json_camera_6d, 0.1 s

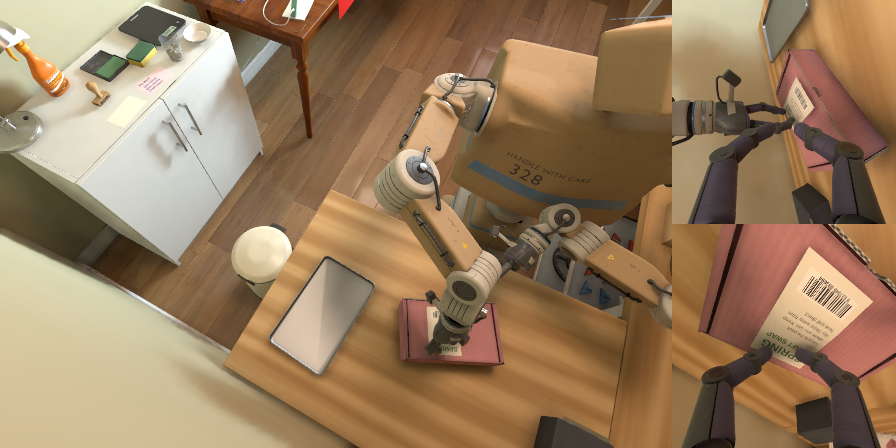R 261 287 832, 11 62 78, 89 -41 20, 26, tips 0 -22 146, 0 21 146. L 339 155 825, -69 71 15, 36 16 92, 22, tips 0 20 146, 0 -19 146. Base. Camera 1723, -1 -43 -90
{"right": {"position": [0.261, 0.287, 0.832], "rotation": [-0.443, -0.671, 0.595, 0.890, -0.410, 0.200], "gripper": 0.026, "thumb": [0.000, -0.022, 0.146], "index": [0.000, 0.021, 0.146]}, "left": {"position": [0.339, 0.155, 0.825], "rotation": [-0.627, -0.690, 0.363, 0.359, 0.158, 0.920], "gripper": 0.022, "thumb": [0.000, 0.020, 0.146], "index": [0.000, -0.019, 0.146]}, "base": [0.000, 0.000, 0.000]}

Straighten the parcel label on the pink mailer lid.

{"right": {"position": [0.261, 0.290, 0.839], "rotation": [-0.444, -0.672, 0.593, 0.888, -0.417, 0.192], "gripper": 0.035, "thumb": [0.000, -0.027, 0.149], "index": [0.000, 0.024, 0.147]}, "left": {"position": [0.338, 0.155, 0.825], "rotation": [-0.626, -0.690, 0.363, 0.359, 0.158, 0.920], "gripper": 0.022, "thumb": [0.000, 0.020, 0.146], "index": [0.000, -0.019, 0.146]}, "base": [0.000, 0.000, 0.000]}
